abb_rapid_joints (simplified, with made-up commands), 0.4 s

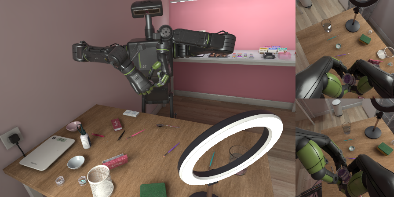R joints 105 23 -98 81 129 -71 29, 438 19 284, -67 17 -72, 65 61 -46, 2, tips 15 29 123, 18 45 122, 6 46 60, -10 44 56, -22 42 50. L joints 103 33 -78 113 -90 92 -26, 441 32 325, 9 -69 -72, -43 -68 59, 20, tips 13 -30 124, 24 -67 125, 5 -64 124, -10 -43 56, -22 -42 51. Torso joints 373. Base. Camera 1202 111 621, -89 -12 -45, -10 99 -8
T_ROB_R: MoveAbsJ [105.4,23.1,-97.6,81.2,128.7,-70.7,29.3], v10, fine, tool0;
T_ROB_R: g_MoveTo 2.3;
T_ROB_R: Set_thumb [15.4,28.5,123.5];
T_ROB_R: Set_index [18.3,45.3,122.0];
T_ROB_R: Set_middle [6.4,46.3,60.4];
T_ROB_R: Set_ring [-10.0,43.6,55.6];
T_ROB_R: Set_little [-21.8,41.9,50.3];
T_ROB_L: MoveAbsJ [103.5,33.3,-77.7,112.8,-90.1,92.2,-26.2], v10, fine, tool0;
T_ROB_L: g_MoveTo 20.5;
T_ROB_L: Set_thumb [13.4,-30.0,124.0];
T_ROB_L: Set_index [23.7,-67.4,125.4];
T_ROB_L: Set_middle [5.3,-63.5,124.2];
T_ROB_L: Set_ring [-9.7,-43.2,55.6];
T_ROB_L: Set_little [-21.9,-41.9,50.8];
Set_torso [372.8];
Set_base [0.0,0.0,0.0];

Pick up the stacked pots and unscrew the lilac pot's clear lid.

T_ROB_R: MoveAbsJ [105.5,23.2,-97.6,81.4,128.6,-70.5,29.4], v10, fine, tool0;
T_ROB_R: g_MoveTo 0.0;
T_ROB_R: Set_thumb [16.3,61.8,110.5];
T_ROB_R: Set_index [23.4,19.6,105.5];
T_ROB_R: Set_middle [6.9,45.4,62.2];
T_ROB_R: Set_ring [-10.1,43.2,55.9];
T_ROB_R: Set_little [-22.2,41.9,50.1];
T_ROB_L: MoveAbsJ [103.1,27.2,-77.3,95.9,-71.6,100.8,-4.4], v200, fine, tool0;
T_ROB_L: g_MoveTo 5.6;
T_ROB_L: Set_thumb [19.7,-63.5,109.5];
T_ROB_L: Set_index [21.1,-48.6,119.2];
T_ROB_L: Set_middle [5.3,-49.8,118.2];
T_ROB_L: Set_ring [-9.8,-43.4,55.4];
T_ROB_L: Set_little [-21.2,-41.1,50.7];
Set_base [0.1,0.0,0.0];
